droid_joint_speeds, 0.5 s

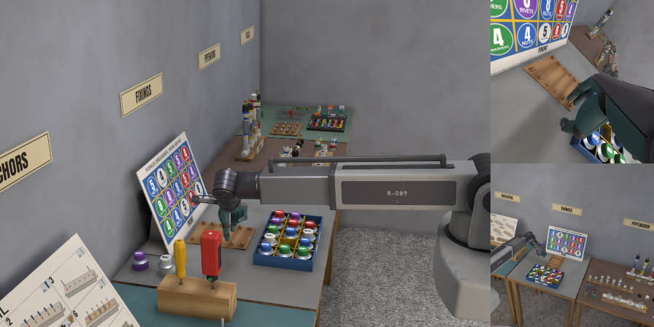R joints -2 84 156 -37 -81 87, 713 -82 889, -1 0 -100, 17 -98 0, 36, tips 15 22 122, 24 73 123, 6 73 123, -9 32 78, -18 32 70. Torso joints 657. Base. Camera 260 1201 1639, 28 -89 -36, -96 -29 -1

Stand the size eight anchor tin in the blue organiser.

[0.01, 0.00, -0.001, 0.33, 0.74, -1.23, 0.60, 0.000, 0.000, 0.000, 0.000, 0.000, 0.000, 0.000, 0.000, 0.000, 0.000, 0.000, 0.000, 0.000, 0.000, 0.000, 0.000, 0.000, 0.000, 0.000]
